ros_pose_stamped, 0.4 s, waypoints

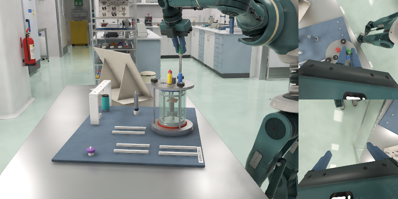R 407 -88 378, 0 0 -100, 0 100 0, 110. L 234 413 333, 18 -42 -89, -92 -40 0, 15. Base. Camera -744 1142 474, 83 -49 -27, -51 -86 0
right_pose: {position: {x: 0.4072, y: -0.0884, z: 0.3780}, orientation: {x: 0.001, y: 1.000, z: 0.000, w: 0.000}}
right_gripper: {position: 0.1100}
left_pose: {position: {x: 0.2338, y: 0.4133, z: 0.3325}, orientation: {x: 0.812, y: -0.534, z: 0.195, w: 0.128}}
left_gripper: {position: 0.0149}
base: {forward: 0.0000, left: 0.0000, turn_left: 0.000}

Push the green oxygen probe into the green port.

left_pose: {position: {x: 0.2335, y: 0.4136, z: 0.2843}, orientation: {x: 0.813, y: -0.534, z: 0.191, w: 0.129}}
left_gripper: {position: 0.0000}
base: {forward: -0.0001, left: 0.0001, turn_left: 0.000}
